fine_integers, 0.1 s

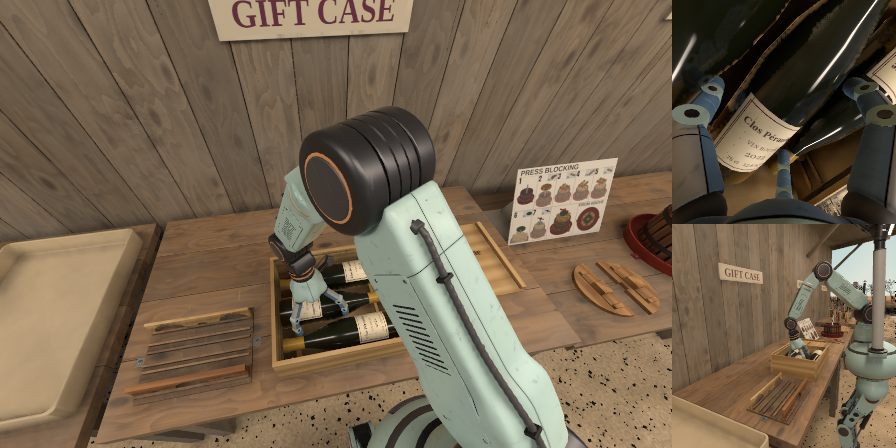R 341 193 870, -24 -15 -96, -94 -20 27, 135, tips 0 -79 147, 66 39 145, -61 35 146. Base. Camera 45 196 1563, 65 -12 -75, -18 -98 0
34100,19299,87042,22368,-17939,-1399,13488,0,-7895,14725,6574,3943,14511,-6149,3492,14627,0,0,0

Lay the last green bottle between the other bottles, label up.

34190,19278,87045,22288,-17921,-1449,13916,0,-8311,14553,6474,3743,14611,-6236,3686,14610,-1,17,0
